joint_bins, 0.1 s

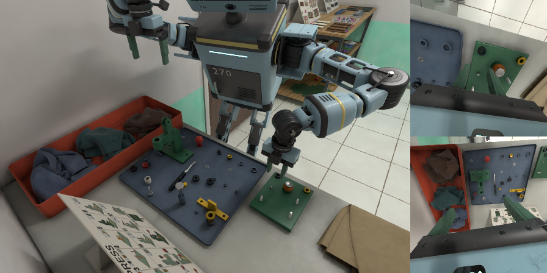R joints 142 24 -77 81 -68 116 -115, 483 -122 443, 0 0 -100, 0 100 0, 110. L joints 115 65 -103 117 83 -78 43, 435 319 78, 1 0 -100, 18 98 0, 39. Torso joints 413. Base. Camera 1013 390 701, -65 -40 -64, -49 87 -5

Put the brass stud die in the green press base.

128 128 128 128 128 128 128 255 125 119 129 132 125 127 142 80 128 128 128 128
